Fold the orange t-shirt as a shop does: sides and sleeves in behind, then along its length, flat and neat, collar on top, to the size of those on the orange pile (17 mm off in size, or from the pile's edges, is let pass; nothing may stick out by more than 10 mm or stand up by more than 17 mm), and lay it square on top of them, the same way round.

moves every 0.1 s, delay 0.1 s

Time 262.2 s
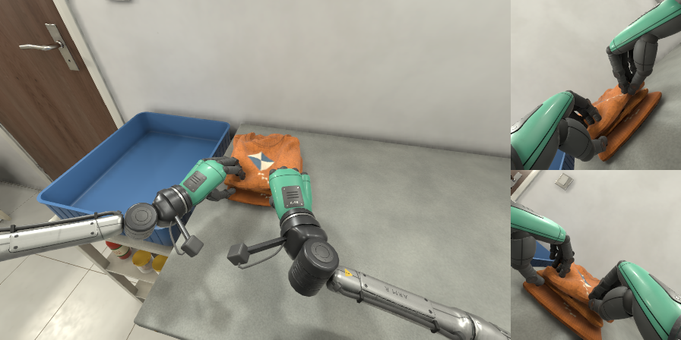C544 R508594336492570571492429570000t513540624i518551626m503548626r487547622l473549609e594587251 L487599342547570553453571447025t515472624i521434625m504431625r487436622l472434609e385553261 E502532

Lt500501501i500499500m500502500r500497500l500497500
Lt500498500i500501500m500501500r500502500l500502500
Lt500501500i500499500m500501500r500497500l500497500
hold
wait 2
L500502500i500501500r500501500l500501500
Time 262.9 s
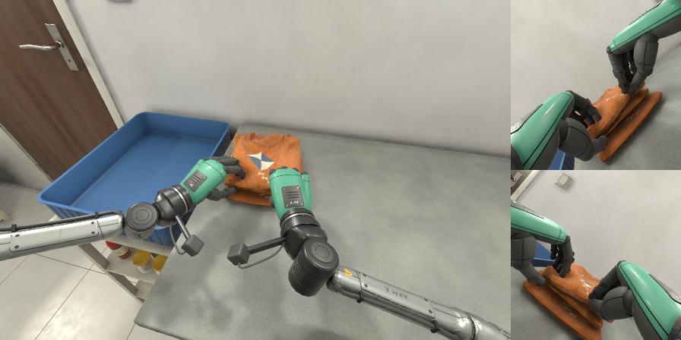C544 R508594336492570571492429570000t513540624i518551626m503548626r487547622l473549609e594587251 L487599342547570553453571447026t515474624i521433625m504432625r487433621l472431609e385553261 E502532

L501502502t500496500i500505500m500505500r500505500l500505500
L502501502
L502500502i500505500m500505500r500505500l500505500
L502499502t500497500i500505500m500505500r500505500l500506500
L502498501i500505500m500505500r500505500l500506500
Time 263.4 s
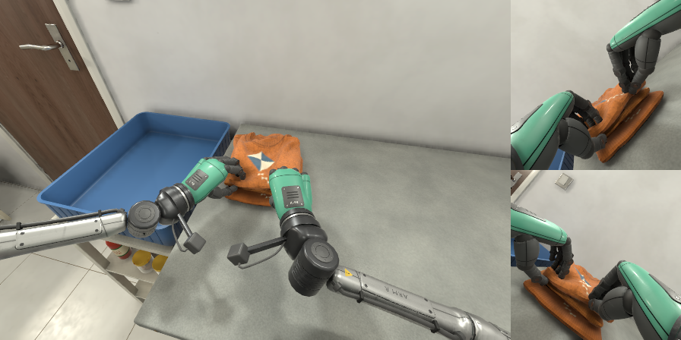C544 R508594336492570571492429570000t513540624i518551626m503548626r487547622l473549609e594587251 L488599344547570553453571447017t515470624i521438626m504438625r487440622l472438609e386554262 E502532

L502498500t500497500i500506500m500505500r500505500l500506500
Lt499496501i500506500m500506500r500505500l500506500
L501500499t499495500i500507499m500506499r500505500l500506500
Lt500493499i500508499m500506499r500505500l501506500
Lt500491499i500508499m500507499r500505500l501506500
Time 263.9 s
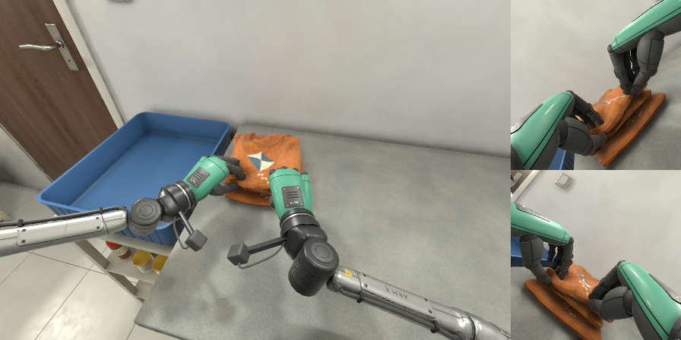C544 R508594336492570571492429570000t513540624i518551626m503548626r487547622l473549609e594587251 L489598344547570553453571447010t515469625i522444626m504444626r487447622l472447610e386553263 E502532

Lt500496499i499508498r500505500
Li499503499m500507499r500504500
Lm500507499
Lt500487497i499506498m501502498
Lt500480494i499511496m501503497
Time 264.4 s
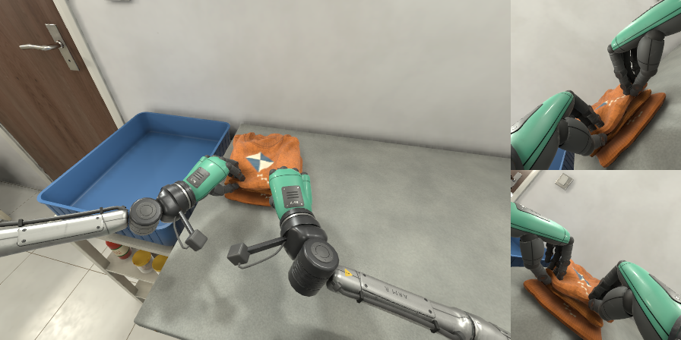C544 R508594336492570571492429570000t513540624i518551626m503548626r487547622l473549609e594587251 L489598344547570553453571447006t516469625i521447626m503449626r487453622l473452610e386553263 E502532

Lt501476492i499513495m501504496
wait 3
L500500498
L499500496
L498500495
L498501495
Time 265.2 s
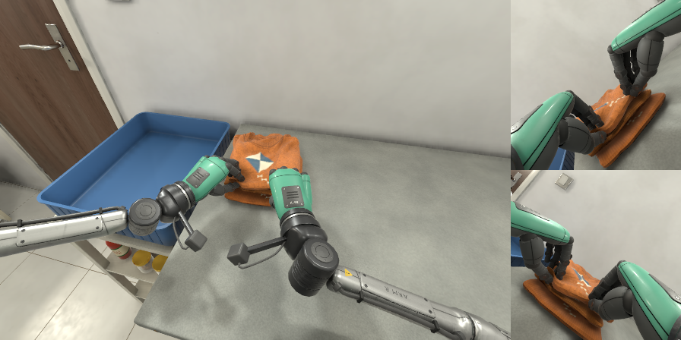C544 R508594336492570571492429570000t513540624i518551626m503548626r487547622l473549609e594587251 L488598343547570553453571447003t516465625i521448626m504448625r487453622l473452610e385553262 E502532

L498501495
L498500495
L499500496
L500501497
L500501498
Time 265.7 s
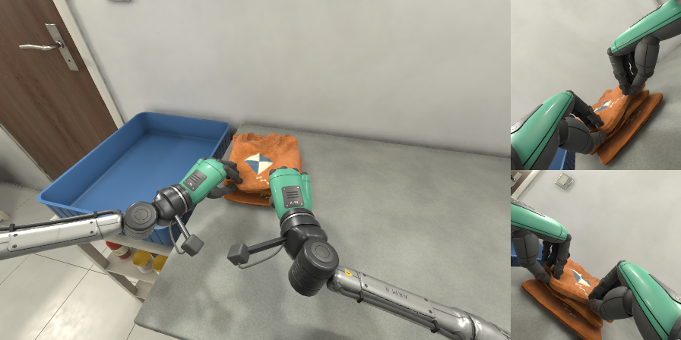C544 R508594336492570571492429570000t513540624i518551626m503548626r487547622l473549609e594587251 L487598342547570553454571447003t516465625i521447626m504448625r487452622l473452610e384553261 E502532

hold
hold
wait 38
R499501498 L500500497
R499502497 L500500496
R499502495 L499500495
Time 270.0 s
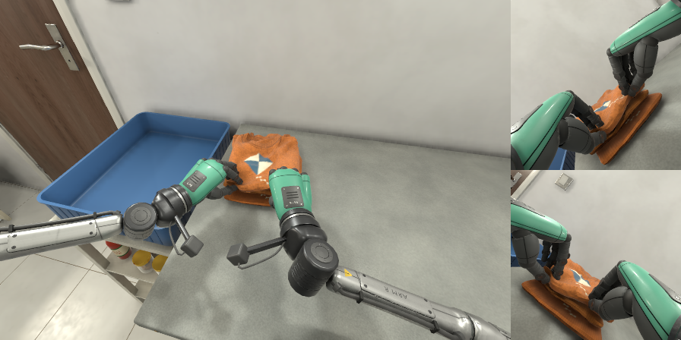C544 R508594336492570571492429570000t513540624i518551626m503548626r487547622l473549609e594587251 L487598341547570553454571447003t516465625i521447626m504448625r487452622l473452610e384553260 E502532

R500502494 L499501494
R499502495 L499501494
R499502495 L500500495
R499502495e500497504 L500500495
R500502496e500496504 L500500496
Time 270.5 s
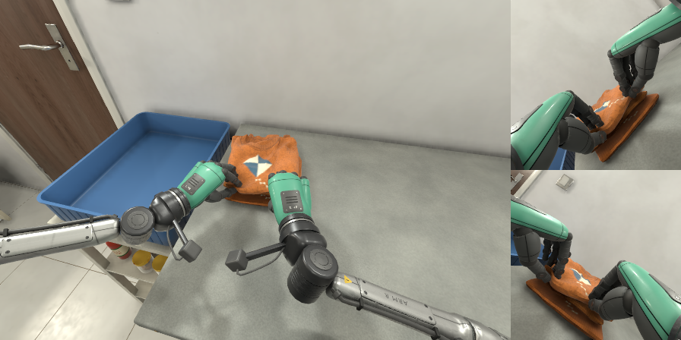C544 R508595333492570571492429570000t513540624i518551626m503548626r487547622l473549609e594588250 L487598339547570553454571447003t516465625i521448626m504448625r487452622l473452610e383553259 E502532

Re499498503 L500500497
hold
hold
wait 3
R499501498 L500499498
L499498498
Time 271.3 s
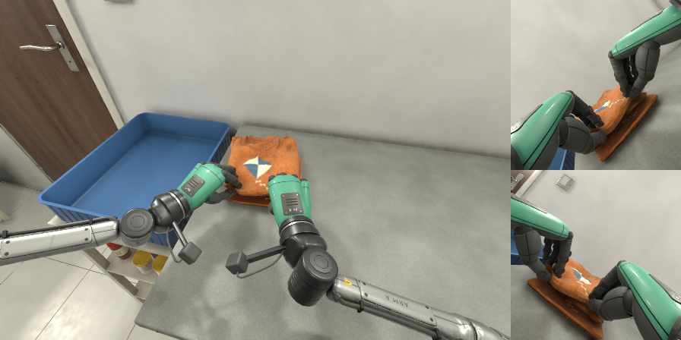C544 R508595333492570571492429570000t513540624i518551626m503548626r487547622l473549609e595588250 L487598339547570553453571447003t516465625i521448626m504448625r487452622l473452610e383553259 E502532

R498501499 L498497497
R498501499 L498497497
R498502499 L498498498
R498502499 L498499498
R498502499 L498500498
